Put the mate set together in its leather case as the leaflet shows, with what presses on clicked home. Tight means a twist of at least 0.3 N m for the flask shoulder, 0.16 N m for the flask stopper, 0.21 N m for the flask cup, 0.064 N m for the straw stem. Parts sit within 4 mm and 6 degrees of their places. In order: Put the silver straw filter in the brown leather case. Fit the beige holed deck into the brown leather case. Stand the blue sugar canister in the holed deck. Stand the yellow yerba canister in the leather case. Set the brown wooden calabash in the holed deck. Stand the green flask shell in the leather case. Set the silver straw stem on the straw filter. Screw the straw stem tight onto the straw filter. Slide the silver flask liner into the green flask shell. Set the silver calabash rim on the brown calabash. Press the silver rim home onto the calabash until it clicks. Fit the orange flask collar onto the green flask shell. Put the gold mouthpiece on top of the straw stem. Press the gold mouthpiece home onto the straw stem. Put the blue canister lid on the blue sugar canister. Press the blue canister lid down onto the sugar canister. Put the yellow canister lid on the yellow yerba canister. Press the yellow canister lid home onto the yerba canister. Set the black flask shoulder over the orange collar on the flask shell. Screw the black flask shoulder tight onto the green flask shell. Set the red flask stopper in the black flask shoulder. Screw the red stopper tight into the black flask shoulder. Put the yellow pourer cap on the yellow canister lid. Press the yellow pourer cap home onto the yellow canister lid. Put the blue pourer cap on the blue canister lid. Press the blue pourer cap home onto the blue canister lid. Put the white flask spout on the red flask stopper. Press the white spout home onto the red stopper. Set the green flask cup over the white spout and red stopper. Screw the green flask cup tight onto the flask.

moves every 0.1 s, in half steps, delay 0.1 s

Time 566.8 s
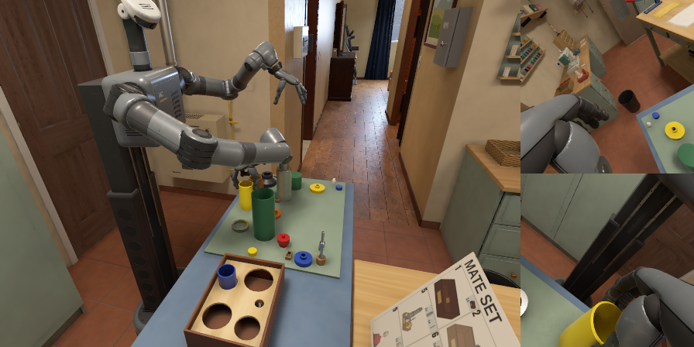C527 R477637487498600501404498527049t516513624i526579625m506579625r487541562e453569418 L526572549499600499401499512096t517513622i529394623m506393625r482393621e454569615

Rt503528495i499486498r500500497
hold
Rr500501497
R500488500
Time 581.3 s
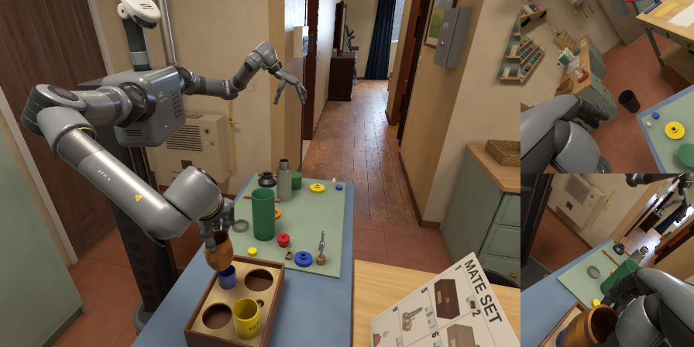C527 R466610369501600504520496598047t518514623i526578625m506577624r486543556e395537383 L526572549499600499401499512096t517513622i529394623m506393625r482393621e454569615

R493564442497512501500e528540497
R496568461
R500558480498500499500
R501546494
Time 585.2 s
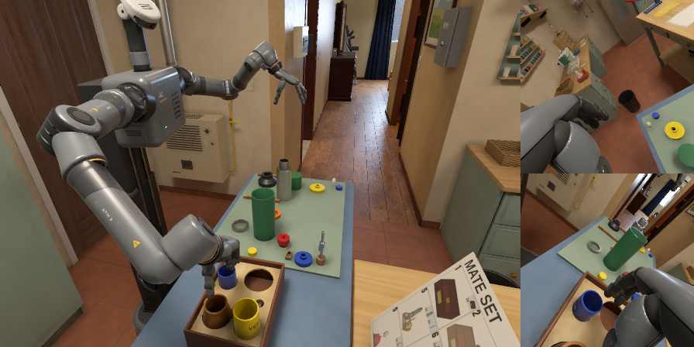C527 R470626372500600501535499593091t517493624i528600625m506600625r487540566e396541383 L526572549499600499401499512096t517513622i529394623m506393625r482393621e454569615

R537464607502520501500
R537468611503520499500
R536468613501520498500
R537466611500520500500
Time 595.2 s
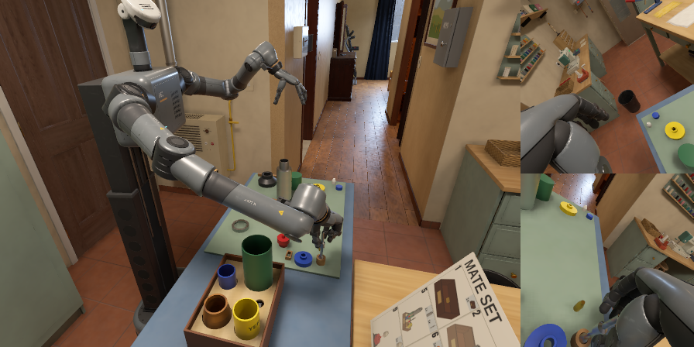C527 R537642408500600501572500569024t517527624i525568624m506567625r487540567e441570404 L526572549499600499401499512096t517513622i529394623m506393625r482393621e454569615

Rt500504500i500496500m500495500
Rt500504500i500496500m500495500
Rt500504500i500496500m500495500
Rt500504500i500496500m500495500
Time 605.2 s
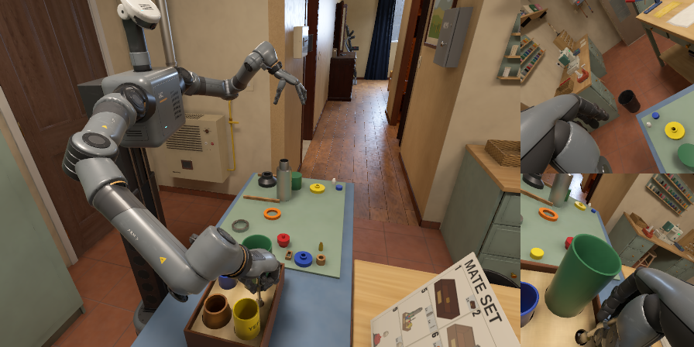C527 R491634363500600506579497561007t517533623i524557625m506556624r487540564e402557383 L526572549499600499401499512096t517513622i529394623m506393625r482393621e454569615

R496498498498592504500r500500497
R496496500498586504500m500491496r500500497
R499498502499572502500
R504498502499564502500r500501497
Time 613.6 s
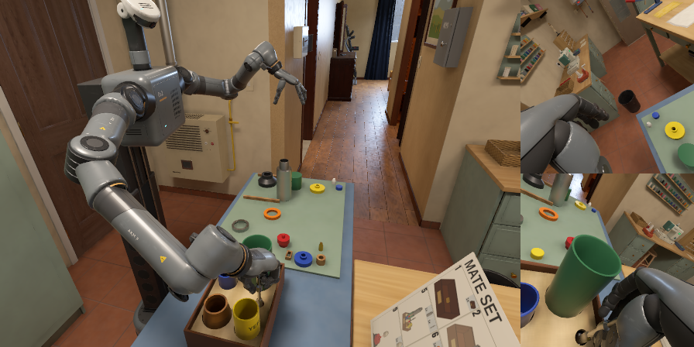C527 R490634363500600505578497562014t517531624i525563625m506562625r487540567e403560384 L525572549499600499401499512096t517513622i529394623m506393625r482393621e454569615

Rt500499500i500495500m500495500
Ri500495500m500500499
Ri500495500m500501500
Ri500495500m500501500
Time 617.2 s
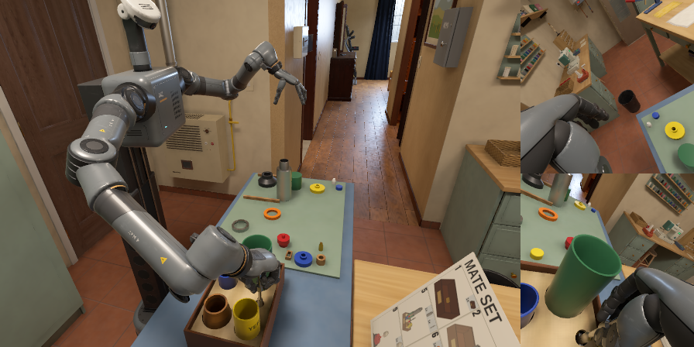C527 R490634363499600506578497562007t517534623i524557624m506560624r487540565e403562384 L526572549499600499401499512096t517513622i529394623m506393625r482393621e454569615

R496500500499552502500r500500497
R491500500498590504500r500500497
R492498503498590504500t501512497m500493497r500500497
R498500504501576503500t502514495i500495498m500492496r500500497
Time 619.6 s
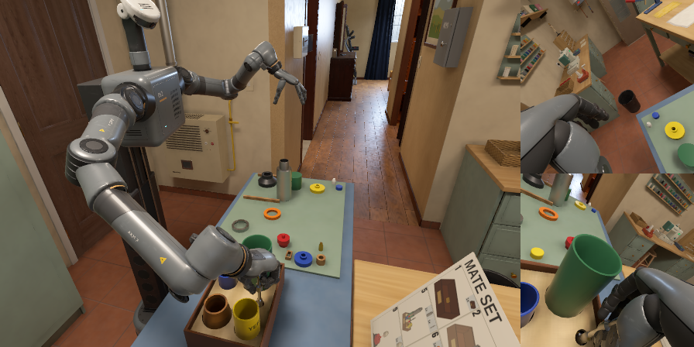C527 R490634363500600505578497562013t517531623i525559625m506562624r487540567e403562384 L525572549499600499401499512096t517513622i529394623m506393625r482393621e454569615

Ri499495500m500496500
Ri500501500m500496500
Rm500495500
Rm500495500
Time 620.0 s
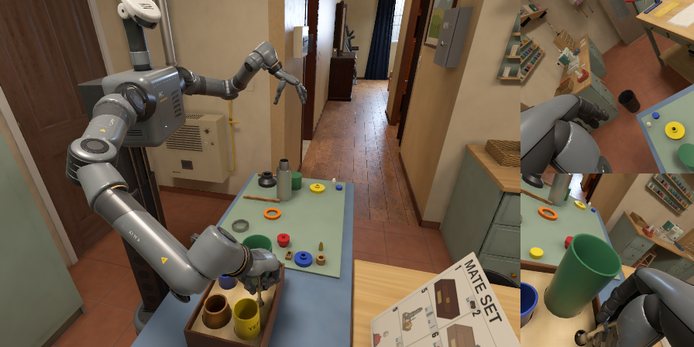C527 R491634363500600505578497562012t516528623i524556625m506557625r487540567e403562384 L526572549499600499401499512096t517513622i529394623m506393625r482393621e454569615

Rt501504499i500497499m500499499
Rt501509498i500494499m500499498r500500498
Rt501510498m500498498r500500497
Rr500500497
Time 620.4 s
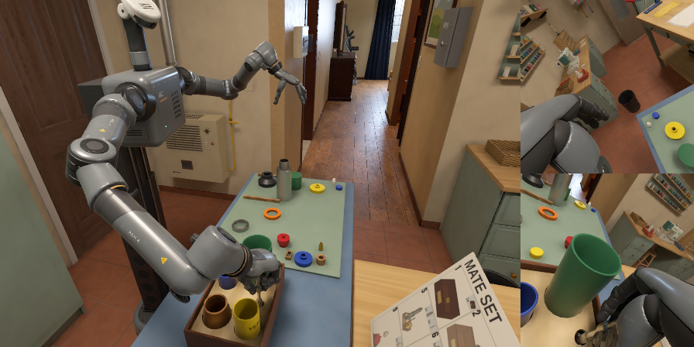C527 R491634363500600505578497562009t517530623i524555624m506556624r487540566e403562384 L526572549499600499401499512096t517513622i529394623m506393625r482393621e454569615

Rt500510497i500495498m500496498r500500497
Rt501511497i499494498m500495498r500500497
Rr500500497
Rt501512497i499493498m500494498r500500497
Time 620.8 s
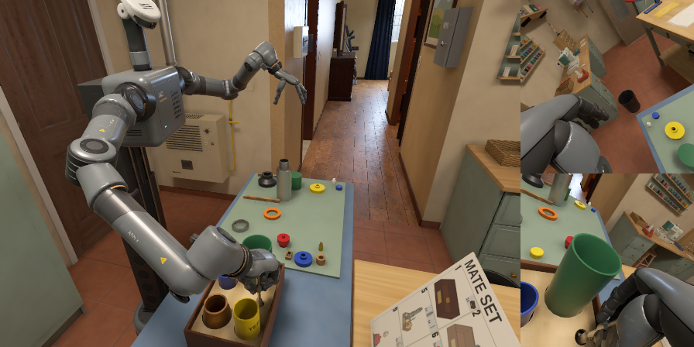C527 R491634363500600505578497562008t517531623i524555624m506556624r487540562e403562384 L526572549499600499401499512096t517513622i529394623m506393625r482393621e454569615

Rr500500497
hold
Rr500501498
R498500499499526502500
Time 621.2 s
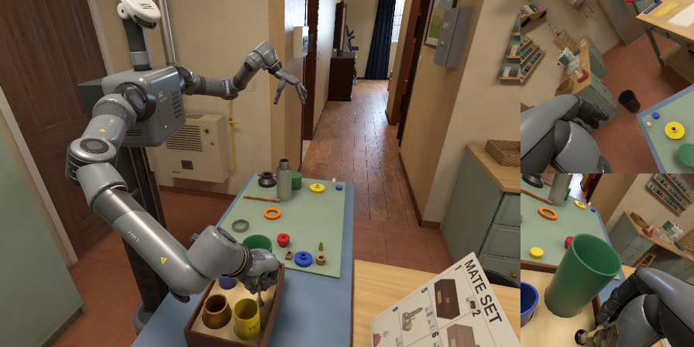C527 R491634363500600505578497562007t517531623i524554625m506556624r487540559e403562384 L526572549499600499401499512096t517513622i529394623m506393625r482393621e454569615

R497498501498572504500
R495498502500590504500t501513496r500501499
R497498503501580503500t502515496i499492497m500493497
R502498501499570502500t502517495i499491496m500493496r500501499
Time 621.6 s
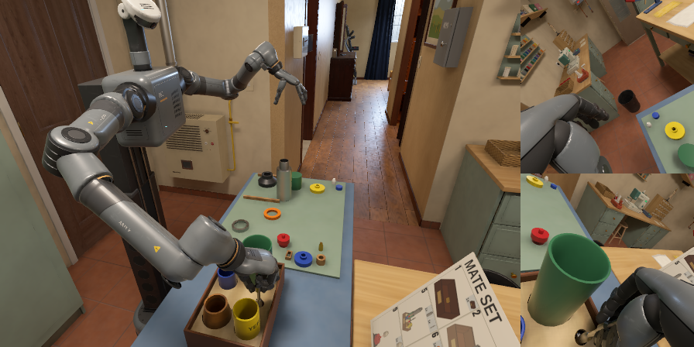C527 R490634364499600505599500517007t516531623i524554625m506556624r487542557e393550382 L525572549499600499401499512096t517513622i529394623m506393625r482393621e454569615

R506500501499560502500t503518494m500492496
R506498501499536502500r500501500
R504498500500514500500t502513496i500494497m500494497
Rt501504499i500498499m500498499
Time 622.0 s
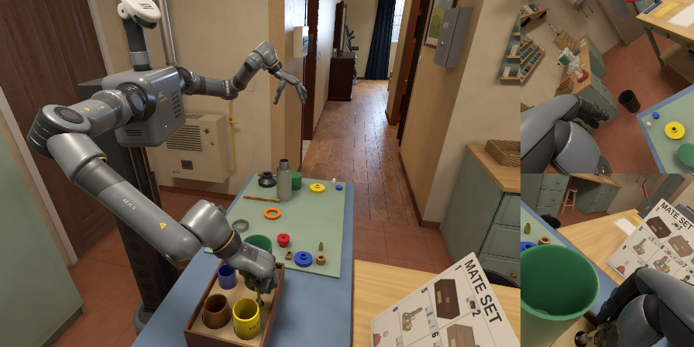C527 R491635364499600505598502481007t516531623i524554624m506556624r486543556e393543382 L526572549499600499401499512096t517513622i529394623m506393625r482393621e454569615

R498500499t500499500i500501500m500501500r500499500
Rt500498500m500501500
R500500500500494500500t500498500i500501500m500502500
R496500500500470500500t500498500i500502500m500502500
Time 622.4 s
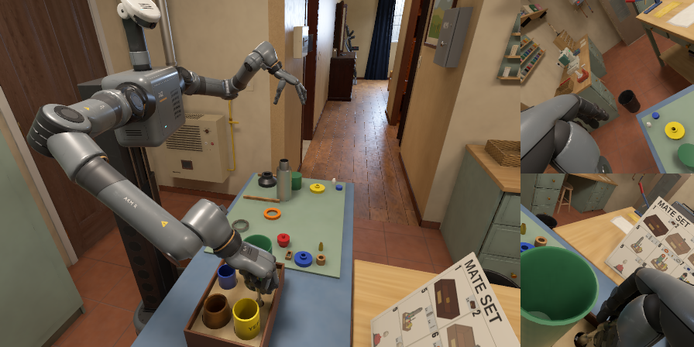C527 R491635364500600505598501481011t516529623i524555624m506558625r487542557e393544382 L526572549499600499401499512096t517513622i529394623m506393625r482393621e454569615

R492498499501446498500t500495500i501507500m500507500r500500501
R490498498502434496500t501495500i501513500m500509500r500499505
R495498498500418496500t501498500r500499507
R501500498500400496500t501501500i501505500r500498506
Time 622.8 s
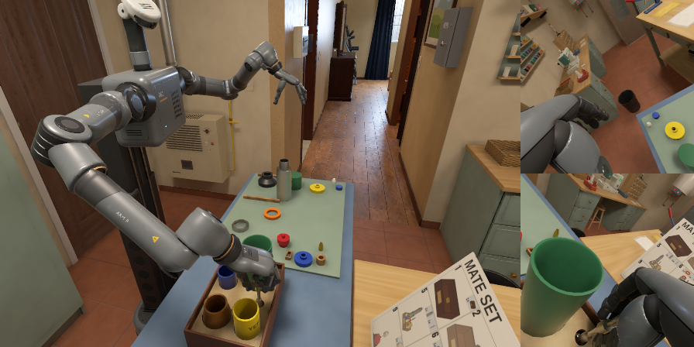C527 R490634363499600505599500515022t516525623i525562624m506564625r487541558e393550382 L526572549499600499401499512096t517513622i529394623m506393625r482393621e454569615

R506500501501424498500r500499505
R506500505500468500500t500503500m500499500r500500504
R503500503t500505500i500496500m500495500
Rm500495500
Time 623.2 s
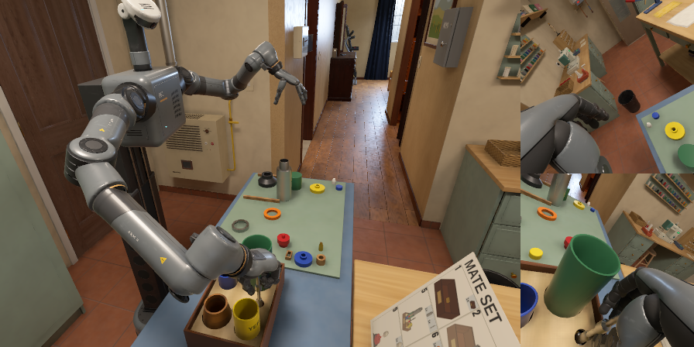C527 R491634363499600505578497562024t517527623i525568624m506567625r487540566e403561384 L526573549499600499401499512096t517513622i529394623m506393625r482393621e454569615

R497500501t500504500i500496500m500495500
Rt500504500i500496500m500495500
Rt500504500i500496500m500495500
Rt500499500i500496500m500495500
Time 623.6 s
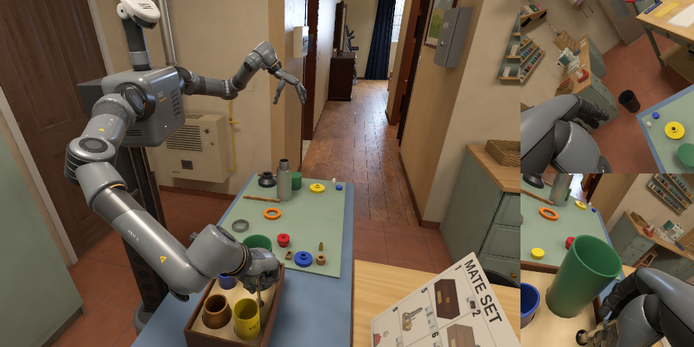C527 R490634363499600505578497562013t516531624i525562625m506560625r487540567e403561384 L525572549499600499401499512096t517513622i529394623m506393625r482393621e454569615

Ri500495500
Ri500495500m500500499
Ri500495500
Ri500495500
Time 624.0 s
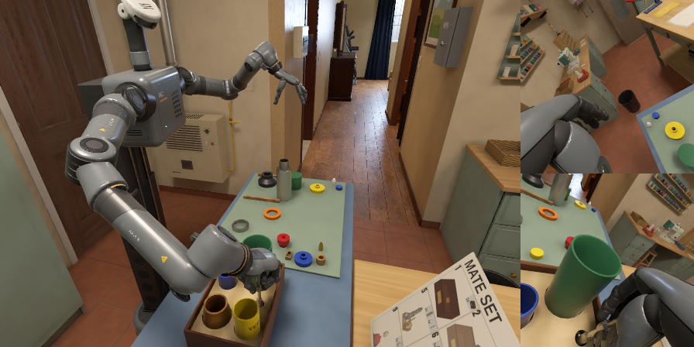C527 R490634364499600505578498562011t516530624i524557625m506558625r487540567e403561384 L526572549499600499401499512096t517513622i529394623m506393625r482393621e454569615

Rt501506499i500498499m500497499r500500499
R498500499499534502500t501510498i500497498m500495499r500500497
R498502499501580503500
R497500501501590503500t501509497i500496498r500500497
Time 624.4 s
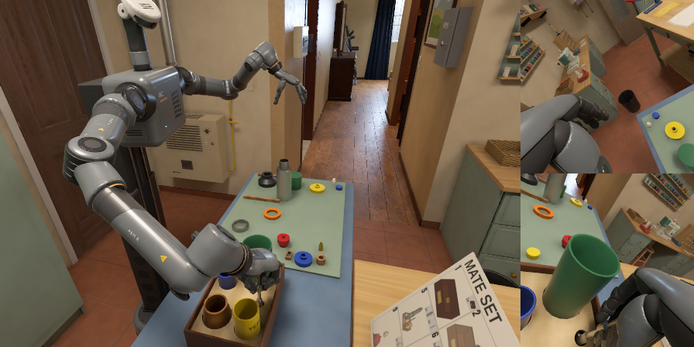C527 R491634363499600505589499546008t516531623i524556624m506557624r487540565e396556383 L526572549499600499401499512096t517513622i529394623m506393625r482393621e454569615

R497500501501578503500t502511497i500495498m500495498r500500497
R504500502499568502500t502512497i499494498m500493497r500500497
R506500501499556502500t502514496i499493498r500500497
R506500501500532500500t502516495i499492497m500492496r500500497
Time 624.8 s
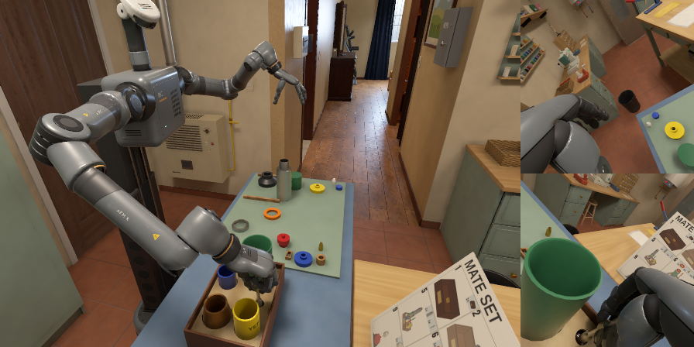C527 R490635364500600505600501490007t517532623i524556624m506556624r487540561e393544382 L525572549499600499401499512096t517513622i529394623m506393625r482393621e454569615

Rt501511497i500495498m500495498r500500499
R502500501t500502500i500499500m500499500r500500501
R500502500t500499500i500501500m500501500r500500502
Rt500499500i500502500m500502500
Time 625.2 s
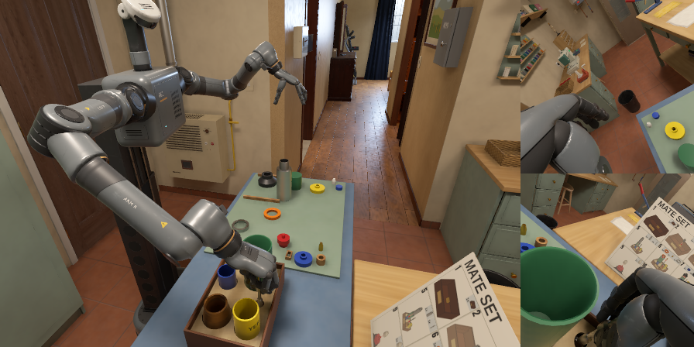C527 R491635364500600505598501481009t516531624i524556625m506557625r487540560e393544382 L526572549499600499401499512096t517513622i529394623m506393625r482393621e454569615

R500502500500492500500t500498500i500502500m500502500
R496500498500466500500t500497500i500503500m500503500
R490498498501442498500t500493500i501509500m500509500r500500501
R489498495502430496500t501495500i501509500r500500503
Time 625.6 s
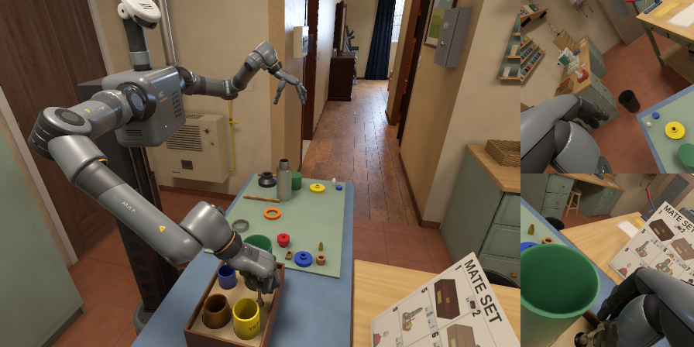C527 R491635364499600505600501499015t516528624i525559625m506560625r487540561e392548382 L526572549499600499401499512096t517513622i529394623m506393625r482393621e454569615

R495498496500414496500t501499500r500500504
R503498499500402496500
R505500502500432496500r500500502
R506500505t500504500i500498500m500498500r500500502
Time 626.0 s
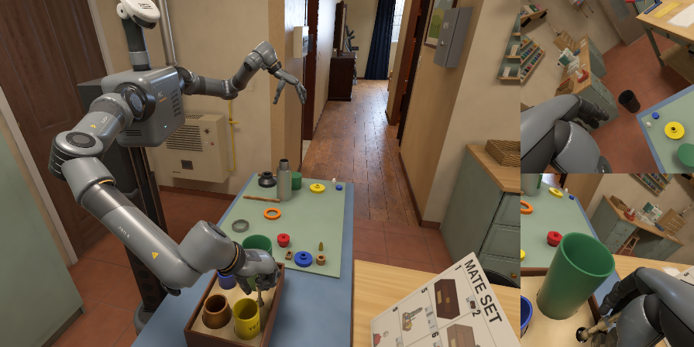C527 R490634363500600506581496558025t517526624i525567625m506568625r487540565e402561384 L525572549499600499401499512096t517513622i529394623m506393625r482393621e454569615

R501500503499496502500t500506500i500495500m500495500r500500501
Rm500495500
Rt500504500i500495500m500495500
Rt500504500i500495500m500495500
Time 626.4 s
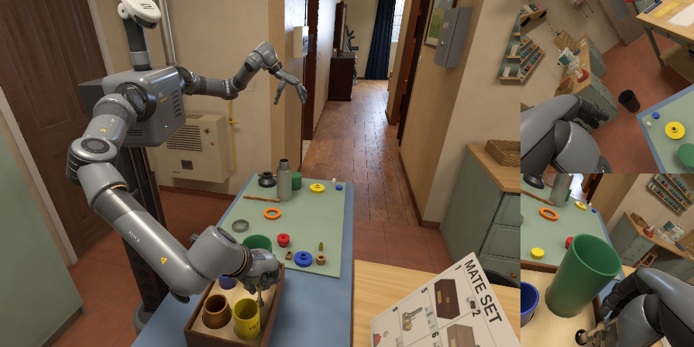C527 R490634363500600505578497563015t517531624i525563625m506563625r487540567e403562384 L525572549499600499401499512096t517513622i529394623m506393625r482393621e454569615

Rt500504500i500495500m500495500
Rt500504500i500495500m500499500
Rt500501500i500499500m500499500
Rt500508498i500497499m500496498r500500499
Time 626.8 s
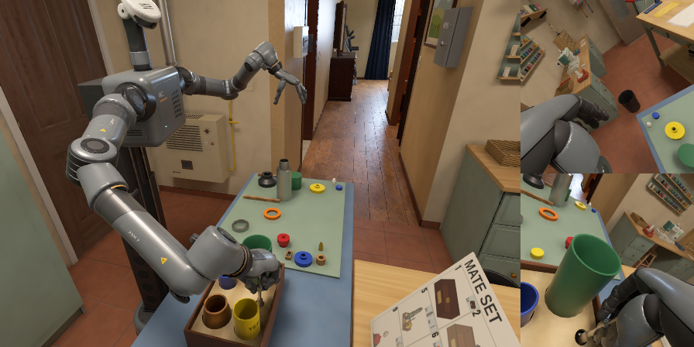C527 R490634363499600505578497562009t517533624i524558625m506560625r487540567e403562384 L526572549499600499401499512096t517513622i529394623m506393625r482393621e454569615

R500502500t501513495i500494497m500493496r500500497
Rt501513495
Rt501513496i499494498m500492497r500500497
Rr500500497
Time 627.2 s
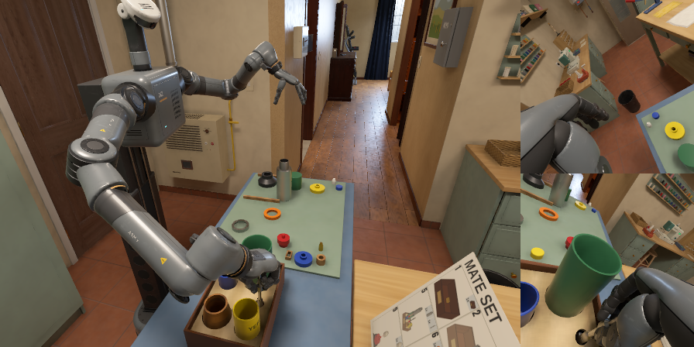C527 R490634363499600505578497562007t517535623i524557624m506559624r487540564e403562384 L526572549499600499401499512096t517513622i529394623m506393625r482393621e454569615

R497500501500522500500r500500497
R493500501498568504500r500500497
R490498502498592504500t502514495i500494498r500500497
R493498506499584502500t502516495i499493498m500491497
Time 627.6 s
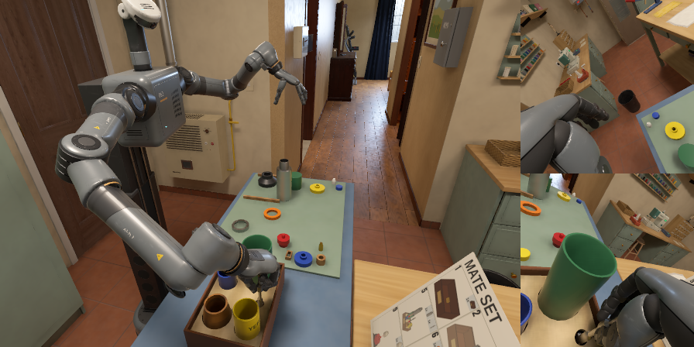C527 R490634363499600505594499534007t517535624i524557624m506559625r487540560e393552382 L526572549499600499401499512096t517513622i529394623m506393625r482393621e454569615

R502500505501574503500t502518494i499492497m500490496r500501498
R507500503501564503500
R506500501499536502500t503519493r500501499
R504500500t502513496i500495498m500493497
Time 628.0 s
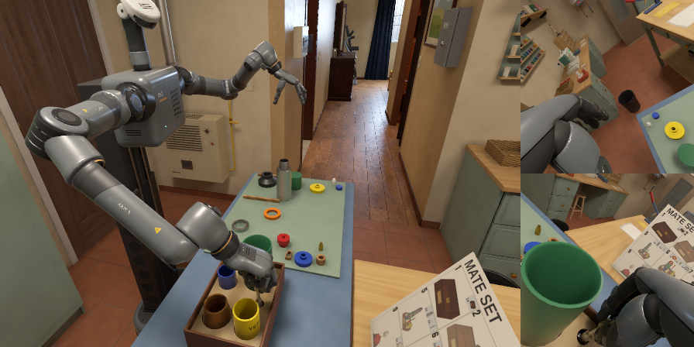C527 R490635364500600505598501483006t517535624i524557624m506559625r487541558e393543382 L526572549499600499401499512096t517513622i529394623m506393625r482393621e454569615

Rt500504499i500498499m500498499
Rt500499500i500501500m500501500r500499501
Rt500499500i500501500m500501500
R500502500500494500500t500498500i500502500m500502500
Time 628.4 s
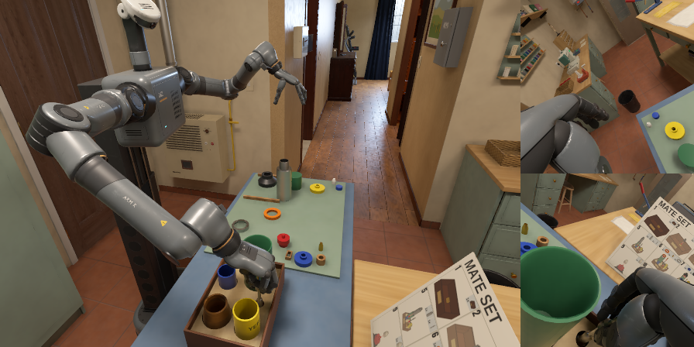C527 R490634364499600505598501481009t517533624i525558625m506560625r487541558e393543382 L526572549499600499401499512096t517513622i529394623m506393625r482393621e454569615

R498502499501470498500t500498500i500502500m500502500
R495498496502446496500t500494500i501507500m500506500r500500501
R494496493500436496500t500494499i501508500m500507499r500500505
R498498495500420496500t500496499r500499506
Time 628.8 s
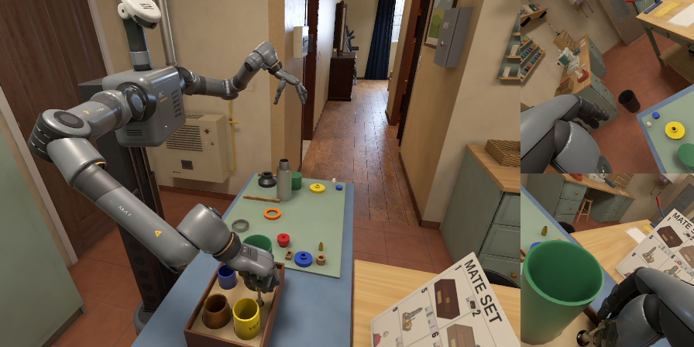C527 R490634364500600506600500509018t517529624i525563624m506564625r487541559e392550382 L526572549499600499401499512096t517513622i529394623m506393625r482393621e454569615

R503500499500402496500t500498500m500502500r500500506
R505500502499424497500
R507500503500466500500t500501500r500500502
R503500503t500506500i500496500m500495500
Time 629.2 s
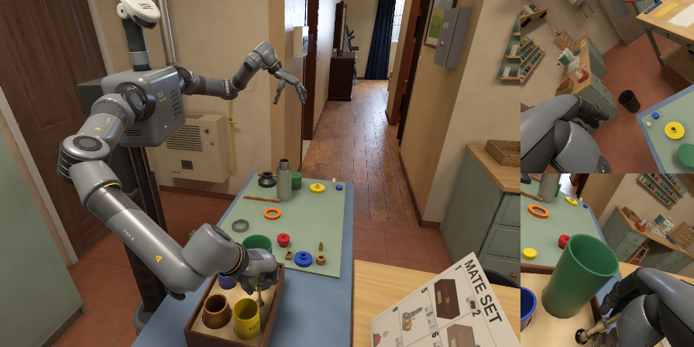C527 R491634363500600505579497561025t517526623i525567624m506568625r487540566e403561384 L526572549499600499401499512096t517513622i529394623m506393625r482393621e454569615

Rt500505500
R497500501t500504500i500496500m500495500
Rt500504500i500495500m500495500
Rm500495500
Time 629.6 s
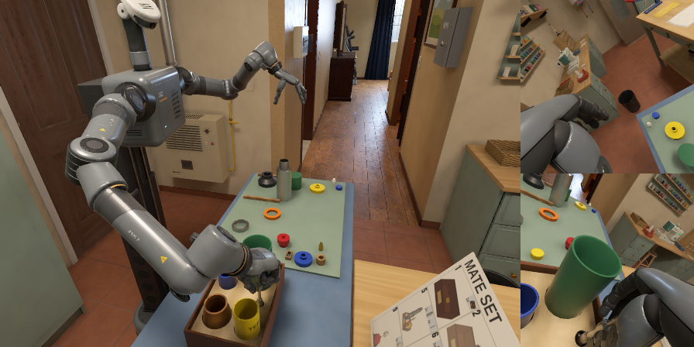C527 R490634364500600505578497562016t517531623i525564624m506563625r487540566e403561384 L525572549499600499401499512096t517513622i529394623m506393625r482393621e454569615

Rt500499500i500495500m500494500
Ri500495500m500494500
Ri500495500m500500499
Rm500501499
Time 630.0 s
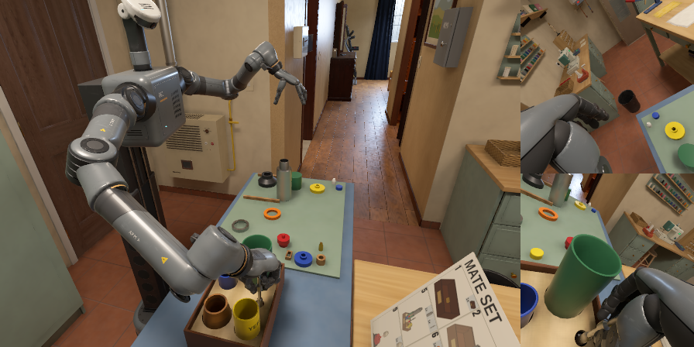C527 R491634364500600505578497562010t517530624i524558625m506557625r487540566e403561384 L526572549499600499401499512096t517513622i529394623m506393625r482393621e454569615

Rt501507498i500498499m500496498
R501500498500502500500t501513497i500496498m500493498r500500497
R499500497499534502500t501510498i500497499m500494499
R497500497498580504500t501511497i500496498m500495498r500500497
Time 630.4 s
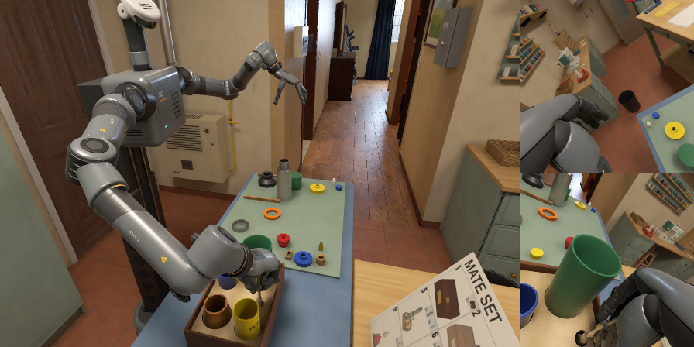C527 R491634363500600505581497559008t517532623i524557625m506556624r487540565e400560383 L526572549499600499401499512096t517513622i529394623m506393625r482393621e454569615

R496500498498592504500t501512497i500494498m500494497r500500497
R497500501501578503500t501514496m500493496r500500497
R502500501502568501500t502515495i499493497m500492496r500500497
R506500501499556502500t502517494i499492497m500491496r500500497
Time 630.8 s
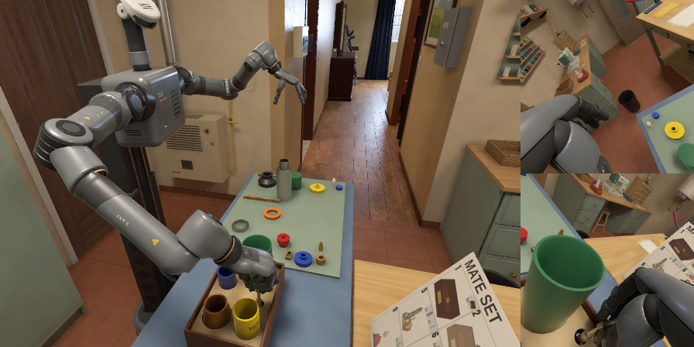C527 R490635363499600506600501501007t517533623i524557625m506556624r487540561e392546382 L525572549499600499401499512096t517513622i529394623m506393625r482393621e454569615

R506500501499532502500
R504500500t501511497i500495498m500494497
Rt500502499i500499499m500498499r500500501
R500502500t500499500i500501500m500501500
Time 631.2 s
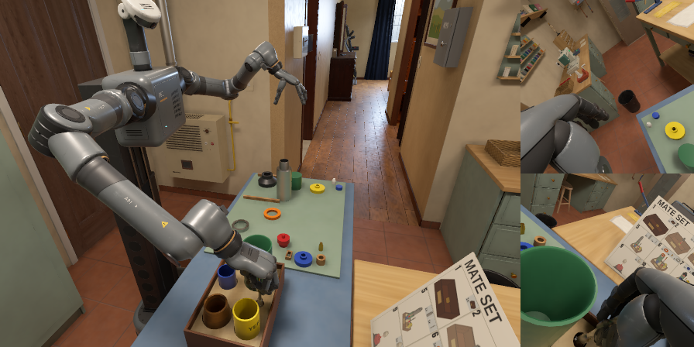C527 R491635363499600505598502480007t517533623i524557624m506556625r487540559e394543382 L526572549499600499401499512096t517513622i529394623m506393625r482393621e454569615

Rt500498500i500501500m500501500
R500502500500490500500t500498500i500502500m500502500
R496500500501464498500t500498500i500502500m500503500
R489498500501442498500t500493500i501508500m500510500r500500502
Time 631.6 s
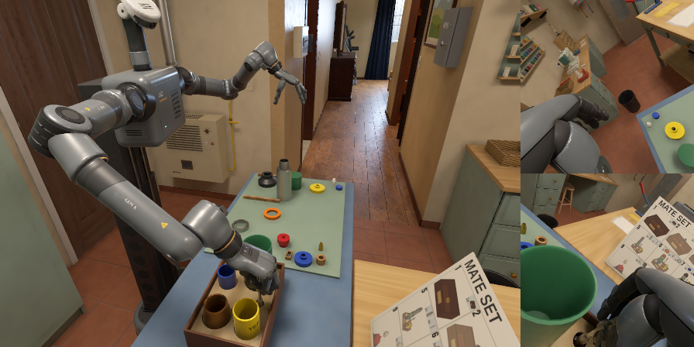C527 R491635363499600505599501487012t517530623i525559624m506558625r487540560e393546382 L526572549499600499401499512096t517513622i529394623m506393625r482393621e454569615

R488498497500432496500t500495500i501508500m500511499r500500504
R495498498500416496500t500498500m500507500r500500505
R500500500500402496500m500502500r500500504
R507500503500432496500r500500503
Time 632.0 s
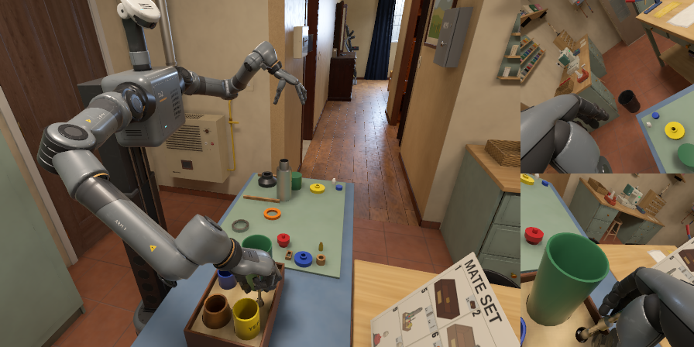C527 R489634363500600505590498544026t517525623i525567624m506569624r487540564e399559383 L525572549499600499401500512096t517513622i529394623m506393625r482393621e454569615

R507500503500474500500t500503500i500499500m500498500
R501500503t500505500i500496500m500495500
hold
Rt500504500i500496500m500495500
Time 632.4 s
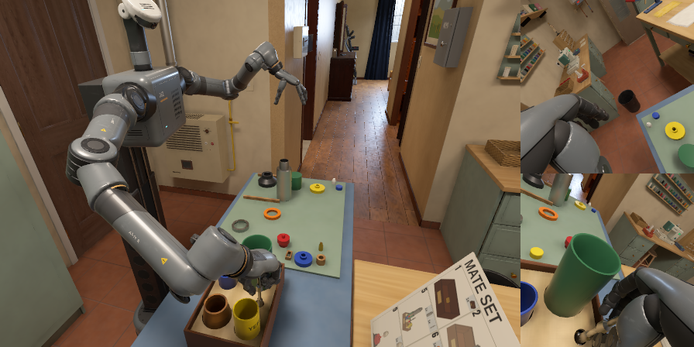C527 R491634363500600505578497562019t517529623i525565624m506565624r487540566e403561384 L526572549499600499401499512096t517513622i529394623m506393625r482393621e454569615

Rt500503500i500496500m500495500
R503502499t500503500i500496500m500495500
Rt500503500i500496500m500495500
Rt500499500i500496500m500498500
